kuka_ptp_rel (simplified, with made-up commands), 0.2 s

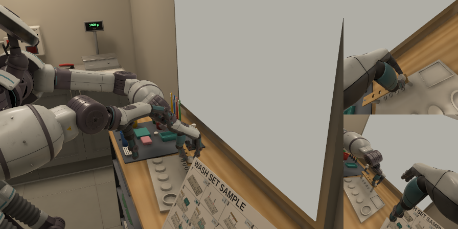R joints 117 102 -83 132 99 -30 -4, 568 -373 349, 39 25 -88, 75 46 47, 119, tips 21 -14 152, 30 130 154, 6 130 155. L joints 103 19 -86 100 39 -86 83, 747 -120 119, 1 0 -100, -100 -2 -1, 8, tips 19 -39 153, 24 -79 155, 9 -55 86. Torso joints 436. Base. Camera 488 -1261 762, 16 92 -36, 98 -19 -5

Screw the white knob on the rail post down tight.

R: PTP_REL {A1 0.00, A2 -0.02, A3 0.02, A4 0.02, A5 -0.07, A6 -0.02, A7 0.08}
L: GRIP(0.1)
L: SET_thumb({thumb_x -1.8, thumb_y -2.3, thumb_z 0.3})
L: SET_index({index_x 2.1, index_y 1.2, index_z -0.7})
